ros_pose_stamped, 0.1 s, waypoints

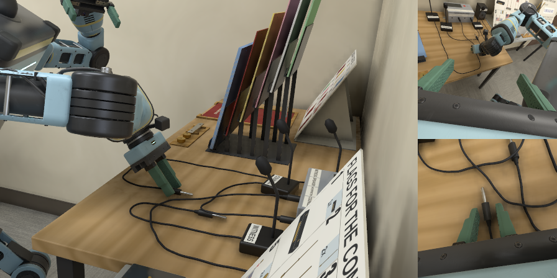R 508 -102 16, 57 -24 -79, -40 -92 -1, 29. L 302 202 354, 39 -77 -50, -84 -52 14, 110. Camera 489 -965 434, 11 94 -33, 99 -9 6
right_pose: {position: {x: 0.5082, y: -0.1016, z: 0.0161}, orientation: {x: 0.925, y: -0.194, z: 0.321, w: 0.064}}
right_gripper: {position: 0.0292}
left_pose: {position: {x: 0.3022, y: 0.2019, z: 0.3542}, orientation: {x: 0.771, y: -0.392, z: 0.405, w: 0.296}}
left_gripper: {position: 0.1100}

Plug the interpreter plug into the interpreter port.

right_pose: {position: {x: 0.5082, y: -0.1016, z: 0.0181}, orientation: {x: 0.923, y: -0.195, z: 0.326, w: 0.064}}
right_gripper: {position: 0.0002}
left_pose: {position: {x: 0.3023, y: 0.2018, z: 0.3542}, orientation: {x: 0.771, y: -0.392, z: 0.405, w: 0.296}}
